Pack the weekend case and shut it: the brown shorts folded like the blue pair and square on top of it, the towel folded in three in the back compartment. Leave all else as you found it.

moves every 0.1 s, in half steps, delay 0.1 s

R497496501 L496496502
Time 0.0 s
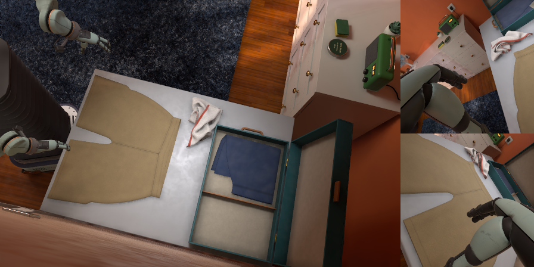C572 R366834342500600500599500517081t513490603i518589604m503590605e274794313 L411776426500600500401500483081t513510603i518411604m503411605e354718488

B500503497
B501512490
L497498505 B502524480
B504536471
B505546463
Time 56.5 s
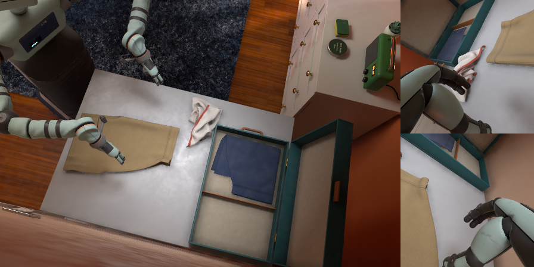C572 R429828336501600500577499437060t512503605i518575605m503576605e340784361 L463825424501600500423501564060t512497605i518425605m503425605e451776521

hold
R506504501
hold
hold
hold
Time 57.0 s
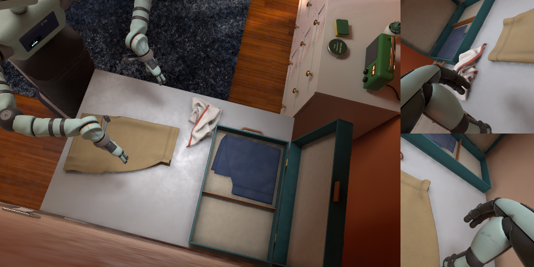C572 R432829336500600500578500437060t512503605i518575605m503576605e343785362 L466827425500600500423500563060t512497605i518425605m503425605e452777521

R501502505
hold
hold
R495504504500498500500t500497500i500503500m500503500 L491504495500498500500t500503500i500497500m500497500
R491508504500494500500t500491500i500509500m500509500 L485508486500496500500t500509500i500491500m500491500
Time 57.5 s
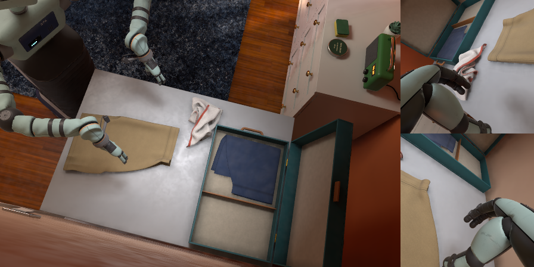C572 R432829336500600499578500437060t512503605i518575605m503576605e343785362 L466827425500600500423500563060t512497605i518425605m503425605e452777521

R491512504500492500500t500490500i500509500m500510500 L481512481500492500500t500509500i500491500m500490500
R489514503500490500500 L477514477500490500500i500493500
R486516503500488500500i500502500 L474514473500488500500
R485518505500486500500 L472516469498488499500
R485520505500484500500 L471518466498486499500
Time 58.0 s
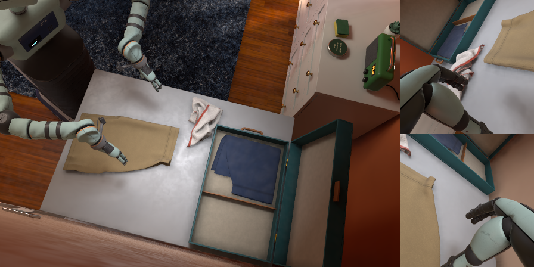C572 R429832336501600499582499443079t512493604i518585605m503586605e339787360 L459829419500600501418500557080t512506604i518414605m503415605e452777512

R486520503500484500500 L470518465500486500500
R485520505502486501500 L470516465500488500500
R485520505502486501500 L469518467500488500500
R485520505500486500500 L469518467500486500500
R485520505500486500500 L470516465498486499500
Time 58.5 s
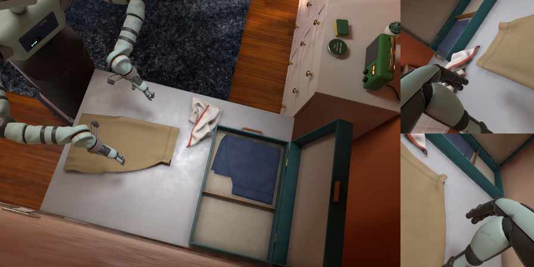C572 R426838336501600499590499456080t512493604i518585605m503586605e333790357 L451834408501600501411500546080t512506604i518414605m503414605e449779497

R485520505502484501500 L470518465497488501500
R485520505501484503500 L469518467499488502500
R485520505500486500500 L469516467500486500500
R485520505500486500500 L469516467498486499500
R487520506502486501500 L470520468498488499500
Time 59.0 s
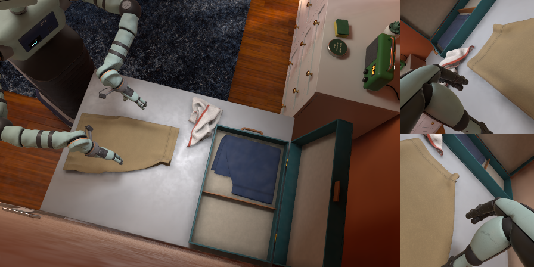C572 R422843335501600499595499469080t512493604i518585605m503586605e329794356 L442838397500600501406500534080t512506604i518414605m503414605e443780482

R489524507502486501500 L471520471500488500500
R491526506 L470524472500488500500
R492526505499496502500 L470528477498490499500
R496526507 L472532481498494499500
R498528508500498500500 L474536484498494499500
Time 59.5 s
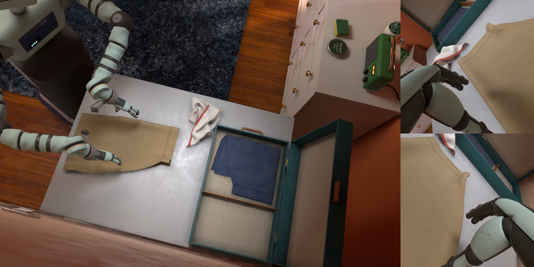C572 R419850335501600500598499479080t512493604i518585605m503586605e326798355 L433844388500600501403500523080t512506604i518414605m503414605e434783469

R497530505500498500500 L478540489
R497528505500498500500 L483542494500496500500
R496524507 L489540498
R498522508499498502500 L493536500
R498518508 L495532504
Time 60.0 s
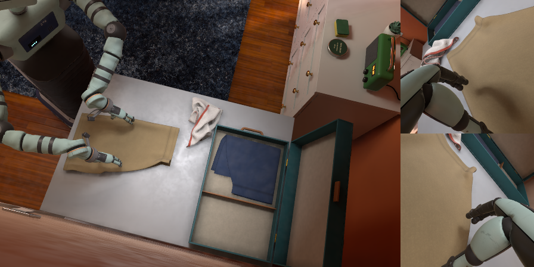C572 R418858335501600500598499480080t512493604i518585605m503586605e326802356 L428856383500600501402500518080t512506604i518414605m503414605e428791462

R498514508502498501500 L500526507
R499508506 L501514505
L501506505
hold
hold
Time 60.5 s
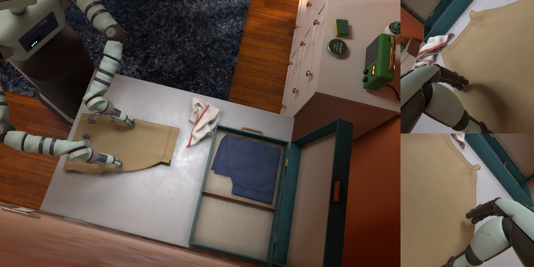C572 R418860335500600500598500482080t512493604i518585605m503586605e327803356 L427860383500600501402500518080t512506604i518414605m503414605e427794462

hold
R498508508 L500506504
R499516509 L499512502
R499518509 L499516502
R499518509 L499516502
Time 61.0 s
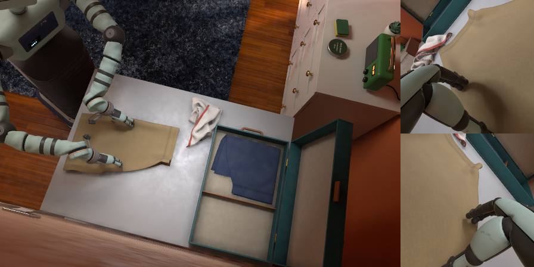C572 R418863335500600500598500482080t512493604i518585605m503586605e327804357 L427862383500600501402500519080t512506604i518414605m503414605e427795462

R499514509 L500512504
R499508509 L500506504
R499506509 L501504505
R498508508
R498508508 L500502507
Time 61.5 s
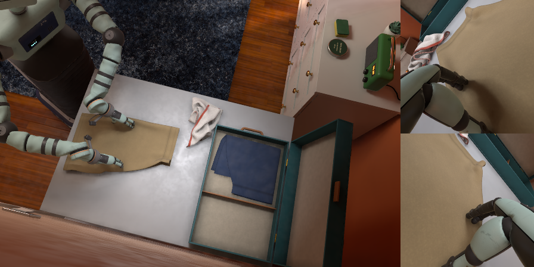C572 R418866336500600500598500482080t512493604i518585605m503586605e327806357 L427865383500600501402500519080t512506604i518414605m503414605e426797461

R498508508 L499504506
R498508508
L501502505
Rt501500500 L502504504
R499508506m500499501
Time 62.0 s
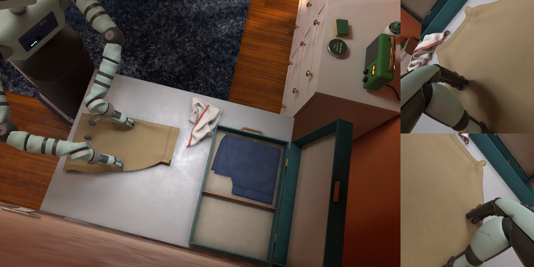C572 R418866336501600500598499481080t512493604i518585605m503586605e327807357 L427865383500600501402500519080t512506604i518414605m503414605e425797461

L501502505
Ri500501500 L501504505
R498508508
hold
Lt501500500
Rt501500500
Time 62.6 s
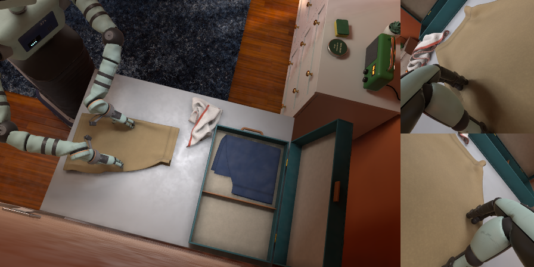C572 R418866336501600500598499482080t512493604i518586605m503586605e327807357 L427866383500600501402500519080t512507604i518414605m503414605e425798461

Rt501503501i500499500m500497500 Lt501498500i500501500m500503500
Rt501507502i500498501m500498500 Lt500494501i500502500m500502500
Rt501520502i499489502m500494500 L501504505t501480502i499511502m500507500
Rt501533501i499481503m500489501 Lt501468500i499520502m500512500
Rt502534500i499480503m500489501 L500506504i499518502
Rt502525498i500486501m500492500 Lt501485498i500510500m500506500
R500510504t502519496i500488499m500491499 Lt500497499i500503499m500502500
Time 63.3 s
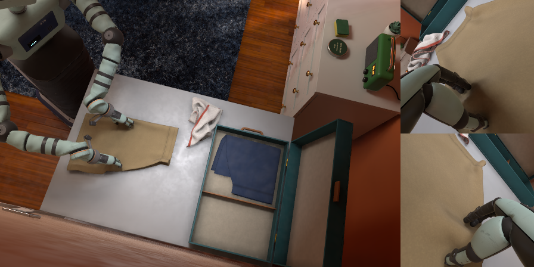C572 R418866336501600500598500482049t512513607i517573608m503577606e327807357 L427865383501600500402500519045t513484606i517428607m503424605e425798461

Rt501515494i500483495m500484498 Lt500506500i500499499m500499500
R499508506t500506497i500488496m500488499 L501506505t499514500i501495499m500497500
Rt500503498i500489496m500489499 Lt500520500i501492499m500495500
Rt499498500i500495499m500494500 Lt500520499i501492499m500495500
Rt499497501i500497500 Lt500517498i500492499m500496500
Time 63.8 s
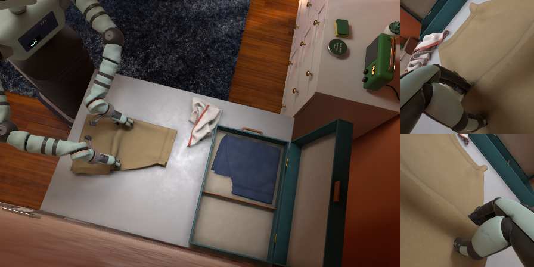C572 R419866336501600500598499482019t514529602i517560605m503562604e327807357 L427866383501600501402500519052t513489605i517426606m503423605e425798461

R496506507t499496501i500499500m500497500 Lt500512498m500497500
Ri501500500m500498500 Lt500508498i500495499
Rt500497501i501501500m500499500 Lt500499500i500501499m500502500
Rt500493502i500505501m500503501 Lt500490502i500504501
Rt499483502i500512501m500511501 L501506505t501476501i500513501m500507500
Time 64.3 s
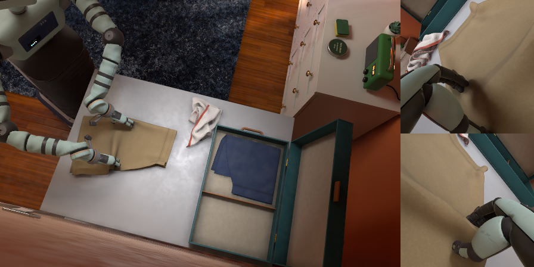C572 R418866336501600500598499482021t513526603i518559605m503560605e327807357 L427866383501600501402500519074t513506603i517419605m503420605e425798461

Rt499478501i500517501m500516501 Lt502466498i500520501m500511500
R499508506t500478500i500516500m500516500
Rt500482499i500513499m500512499 L501508505t501481496i500515498m500509499
Rt501486498i500509499m500509499 Lt500492498i500512498m500510500
Rt501490498 Lt499499500m500509500
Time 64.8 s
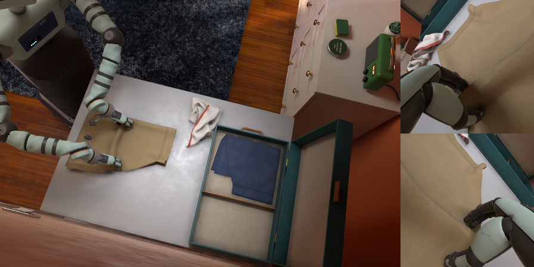C572 R418866336501600500598499482060t512504605i517576606m503576605e327807358 L427866383501600500402501518029t514474603i518433606m504432604e425798461

Rt500500499i500499500m500499501 Lt499502501i500506499
Rt500508501i500495501m500497501 Lt499507502i500501500m500499501
R499508506t501523501i500487501m500492501 Lt499516502i500492501m500491501
Rt502534497i500479499m500488499 Lt499521502i500487501m500487501
Rt502534495i500478498m500487499 Lt499520501i500487501m500487501
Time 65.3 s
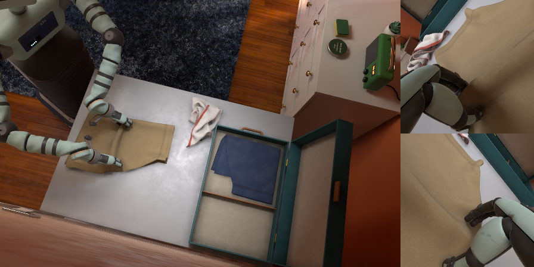C572 R418866336501600500598499482061t512503604i517576606m503578605e327807358 L427866383501600500402501519026t513477604i518438605m504438605e425798461

R499510506t502526493i500481496m500487498 Lt500517500i500489500m500489500
Rt501512496i500487497m500488499 Lt500513499i500492499m500492500
Rt500501500i500492499m500492500 L501506505t500510499i500494499m500494500
Rt499498502i500496500 Lt500500499i500499499m500501500
Rt499493503i500501501m500500501 Lt500494500i500503500
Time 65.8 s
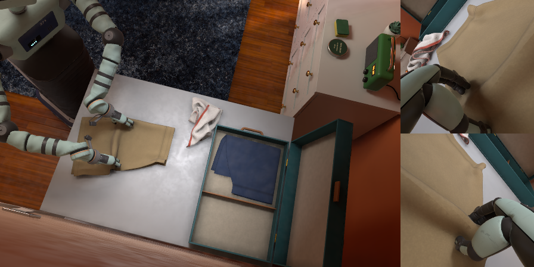C572 R418866336501600500598499482015t514532601i518557604m503561604e327807358 L427866383501600501402500519063t512499604i517424605m503424605e425798461

Rt499485503i500509501m500506501 Lt501479500i500512500m500506500
Rt499479502i500514501m500510501 Lt502467496i500521499m500511499
Rt499479501i500515501m500511501 L500506504t502466493i500523497m500513498
Rt499481500i500513500m500509500 Lt502477494m500512499
R499510506t500485499i500510499m500507500 L501506505t500493498i500510498m500509500
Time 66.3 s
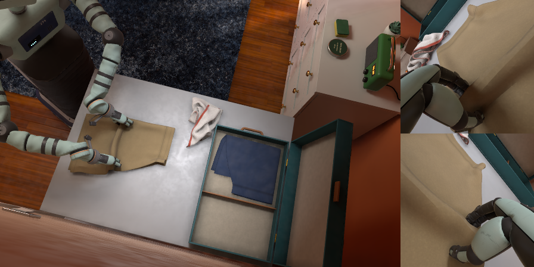C572 R418866336501600500598499482039t513515604i518566605m503568605e327807357 L427866383501600501402500519024t514473602i518439605m504435604e425798461

Rt500489499 Lt499503502i500504500
Rt500492500i500506500 L499506506t499505503i500502501
R498506508t500498501i500500501 Lt499506503i500501501m500502501
Rt501513501i500490501m500497501 Lm500502501
R499508506t501527498i500482499m500492500 Lt499504501
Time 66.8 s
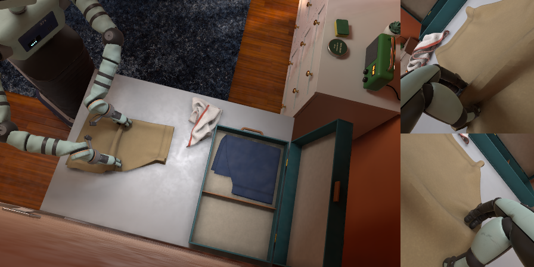C572 R418866336501600500598499482060t512502604i517575605m503574605e327807357 L427866383501600500402501518015t514471603i518444605m504443604e425798461

Rt502537493i500475496m500488499 Li500501500
Rt502530493m500489498 Lt499504501
Rt502517495i500487497m500491499 Li500500501
Rt500501500i500498500m500497500 L499506506t499506501i500497500m500498500
Rt500488503i500507502m500503501 Lt499512502i500491501m500492501
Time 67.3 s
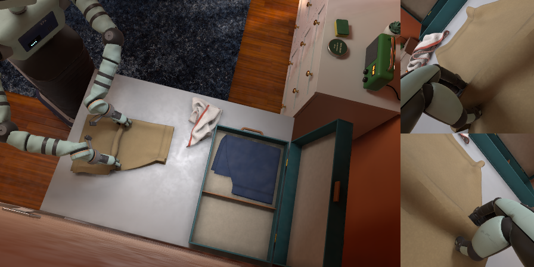C572 R418866336501600500598499482014t514532601i518554603m503562603e327807358 L427866383501600500402501518017t513473603i518445605m504444605e425798461

Rt499480503i500514502m500506501 L501506505t500515501i500488500m500488500
Rt499479503i500515502m500507502 L501506505t500515501i500488501m500489501
Rt499481502i500514501m500506502 Lt500513500i500489500m500491500
Rt500485500i500511500m500504501 Lt500511500i500492500m500494500
Rt500489500i500509500 Lt500508499m500495500
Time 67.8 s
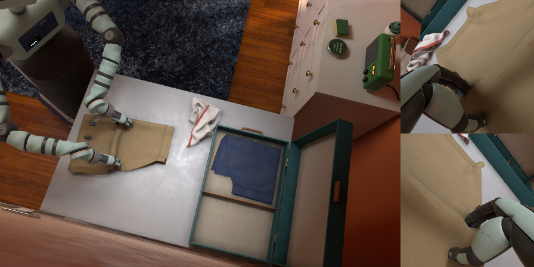C572 R418866336501600500598499482041t513513604i518566605m503568605e327807357 L427866383500600500402500519042t513487605i518433605m504433605e425798461

hold
Rt500498500i500502500m500501500
Rt501513500i500492500m500496500 Lt501494500i500503500m500501500
Rt502526497i500483499m500492499 Lt501482499i500510499m500505500
Rt503536492i500477496m500489498 L501508505t502472496i500517498m500509499
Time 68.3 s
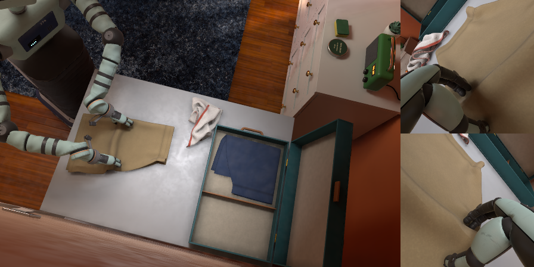C572 R418866336501600500598499482052t513506604i518572605m503569605e327807358 L427866383501600501402500519051t512493604i518430605m504429605e425798461

Rt502528493i500481496m500489498 Lt502474495i500517498m500509499
Rt501514495i500489497m500492499 Lt501485497m500507499
Rt500501500i500498500m500497500 Lt500497500i500506499m500505500
Rt499489503i500506502m500503501 Lt499503502i500503500
Rt499482504i500511502m500506501 Lt499505502m500502501
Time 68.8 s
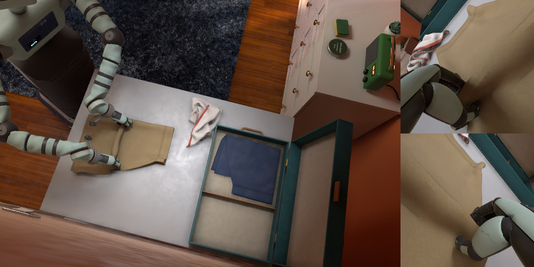C572 R418866336501600500598499482012t514532601i518554603m503559604e327807358 L427866383501600500402501518013t514468601i518444604m504441603e425798461

Rt499481503i500512501m500507501 Lt499505502i500501501
Rt499483502i500512501m500506501 Lt499505502
Rt499486501i500510501m500504501
Rt500488500m500503501 Lt499503501m500501501
Rt500498501i500500501m500499501 Lt500503501
